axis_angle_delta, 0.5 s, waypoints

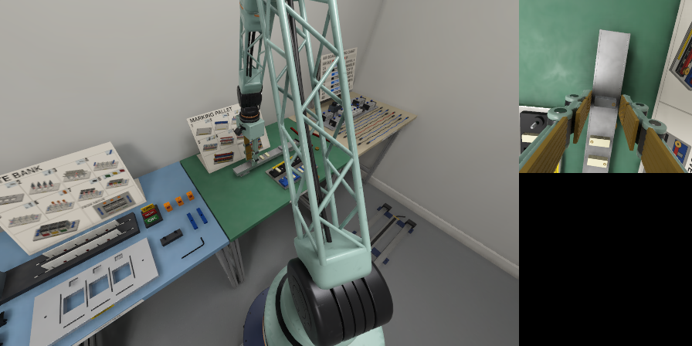R 666 -237 74, 0 0 -100, 100 0 0, 45. Camera 45 162 717, 56 -41 -71, -59 -81 0

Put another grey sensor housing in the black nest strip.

position: 0.0 0.0 0.0; gripper: 2.6
